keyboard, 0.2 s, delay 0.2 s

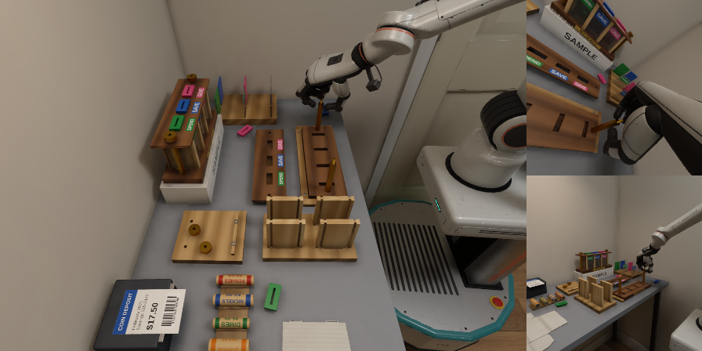R 159 519 756, 2 97 22, -94 -6 34, 11, tips 24 43 155, 25 90 156, 8 62 106, -14 57 94, -31 55 85. Base. Camera 620, -2 73 68, 100 3 0

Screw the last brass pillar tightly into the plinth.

> r1 q5 middle 1 0 0
